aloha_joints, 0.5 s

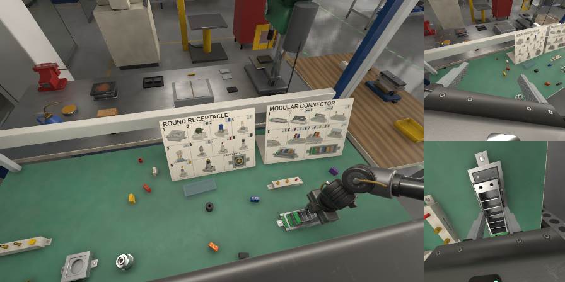R joints 18 67 -64 106 -52 -32 21, 277 -450 55, 0 0 -100, -100 0 0, 40. L joints 69 130 -90 131 -12 23 -113, 307 508 474, 77 -41 -49, -53 -84 -13, 110. Torso joints 940. Base. Head -11 52. Camera 124 -14 829, 61 -12 -79, -19 -98 0
[1.207, 2.268, -1.578, 2.295, -0.203, 0.396, -1.977, 1.00, 0.321, 1.177, -1.116, 1.846, -0.901, -0.557, 0.360, 0.36, 0.940, 0.000, 0.000, 0.000, -0.191, 0.907]

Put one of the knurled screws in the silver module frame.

[1.207, 2.269, -1.577, 2.294, -0.203, 0.397, -1.977, 1.00, 0.320, 1.175, -1.116, 1.844, -0.899, -0.558, 0.359, 0.52, 0.940, 0.000, 0.000, 0.000, -0.191, 0.907]
